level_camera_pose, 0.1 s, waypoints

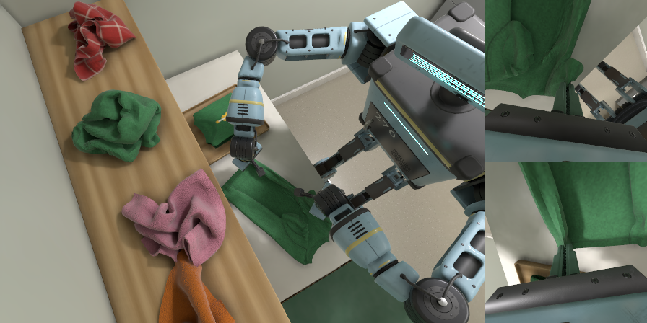R 35 993 370, 15 98 16, -64 22 -74, 3. L 277 937 197, 17 97 19, 51 -25 82, 3. Base. Camera 1044, 0 94 35, 100 0 0
R509748343515598516436522426003 L569734299517597519551475582003 B500500500

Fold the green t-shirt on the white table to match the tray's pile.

R507748340519596520437528427000 L563733292520594526565467568001
